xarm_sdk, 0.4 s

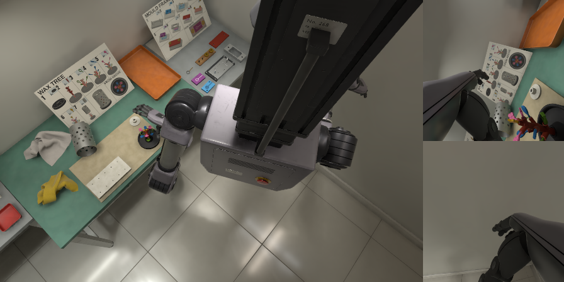R 584 -423 273, 6 -1 -100, 56 -83 4, 96, tips 15 -12 123, 26 105 124, 5 106 125, -16 106 122, -40 102 103. L 182 490 171, -34 61 -71, -54 -75 -38, 96, tips 15 38 107, 29 -132 105, 5 -133 105, -19 -133 102, -45 -125 82. Base. Camera -347 65 1432, 39 7 -92, 27 -96 4
right.set_servo_cartesian([584.0, -423.4, 273.1, 177.5, -2.6, 34.0])
right.set_gripper_position(850)
right.move_thumb(15.0, -12.0, 123.1)
right.move_index(25.9, 105.4, 124.4)
right.move_middle(5.0, 106.3, 125.3)
right.move_ring(-16.1, 106.2, 121.7)
right.move_little(-39.7, 102.0, 103.2)
left.set_servo_cartesian([182.2, 490.2, 170.7, -152.0, 35.9, -18.6])
left.set_gripper_position(850)
left.move_thumb(15.1, 37.7, 106.6)
left.move_index(29.0, -132.1, 104.5)
left.move_middle(5.0, -133.5, 105.2)
left.move_ring(-18.9, -132.8, 101.7)
left.move_little(-44.9, -124.8, 82.1)
base.move(0.0, 0.0, 0.0)

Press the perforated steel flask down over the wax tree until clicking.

right.set_servo_cartesian([584.0, -423.3, 273.1, 177.5, -2.6, 34.1])
left.set_servo_cartesian([204.7, 494.3, 187.8, -159.9, 28.4, -10.6])
left.move_thumb(15.2, 37.5, 107.1)
left.move_index(28.6, -132.3, 104.4)
left.move_middle(5.0, -133.6, 105.1)
left.move_ring(-19.0, -132.3, 102.3)
left.move_little(-44.9, -124.5, 82.1)
